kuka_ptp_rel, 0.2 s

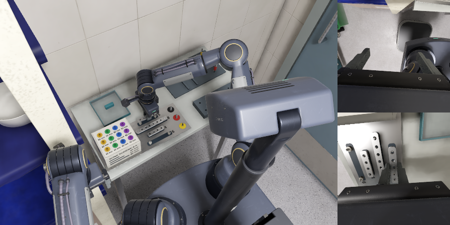R joints 7 57 49 95 -62 71 -23, 460 -21 905, 0 0 -100, 100 1 0, 15. L joints -34 -36 -17 120 -29 101 16, 191 312 1123, 0 0 -100, 0 -100 0, 110. Torso joints 515. Base. Camera -126 276 1944, 45 -31 -84, -52 -85 4

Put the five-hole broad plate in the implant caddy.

R: PTP_REL {A1 0.03, A2 0.15, A3 -0.07, A4 0.26, A5 -0.17, A6 -0.44, A7 0.25}
R: GRIP(0.1)
